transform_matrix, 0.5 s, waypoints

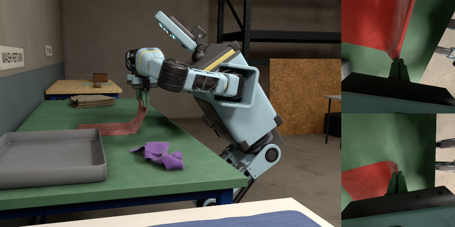R 423 -126 131, -5 0 -100, -100 0 5, 3. L 426 107 131, -5 -1 -100, -100 0 5, 3. Base. Camera 658 1565 339, -23 -96 -17, -97 23 1
right matrix: -0.004 -0.999 -0.051 0.423 -1.000 0.004 0.004 -0.126 -0.003 0.051 -0.999 0.131; gripper: 0.003
left matrix: -0.004 -0.999 -0.049 0.426 -1.000 0.005 -0.008 0.107 0.008 0.049 -0.999 0.131; gripper: 0.003
base: 0.000 0.000 0.000

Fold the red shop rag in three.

right matrix: -0.006 -0.978 -0.209 0.457 -1.000 0.004 0.008 -0.126 -0.007 0.209 -0.978 0.111; gripper: 0.001
left matrix: -0.004 -0.978 -0.207 0.465 -1.000 0.006 -0.010 0.107 0.011 0.207 -0.978 0.110
